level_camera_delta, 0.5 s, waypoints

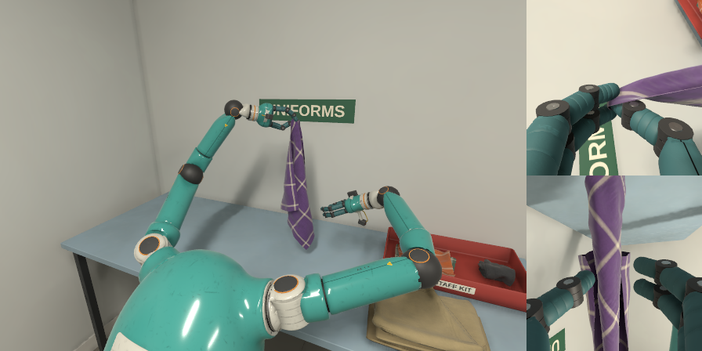R 240 482 1016, -70 43 57, -63 0 -77, 36, tips 0 -27 146, 12 26 147, -12 26 147. L 113 154 1137, 96 21 21, -21 98 -3, 0, tips 0 5 146, 12 -3 146, -12 -4 148. Base. Camera 735, -1 32 95, 100 3 0

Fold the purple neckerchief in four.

R500500500500500500501t500499500i500500500m500500500 L500500500t500485493i500510496m500512494 B500500500
